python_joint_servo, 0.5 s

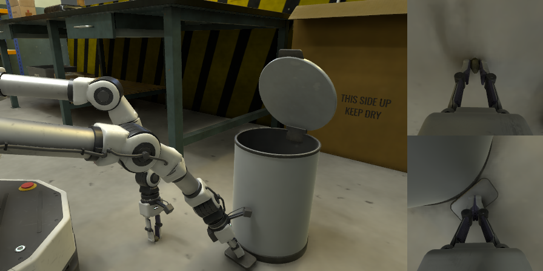R joints 78 -10 41 -59 -20 83, 738 -174 35, 47 -18 -87, -34 -94 1, 0. L joints 90 -19 75 42 -16 -93, 530 50 19, -1 -19 -98, -94 -33 7, 19. Torso joints 48. Camera 287 -777 679, 45 84 -32, 88 -47 0
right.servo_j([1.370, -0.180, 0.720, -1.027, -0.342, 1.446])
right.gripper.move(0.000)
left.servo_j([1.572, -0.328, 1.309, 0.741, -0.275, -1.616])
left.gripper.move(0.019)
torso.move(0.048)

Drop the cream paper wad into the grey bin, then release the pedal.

right.servo_j([1.367, -0.180, 0.718, -1.028, -0.341, 1.446])
right.gripper.move(0.001)
left.servo_j([1.717, -0.349, 1.408, 0.910, -0.324, -1.719])
left.gripper.move(0.010)
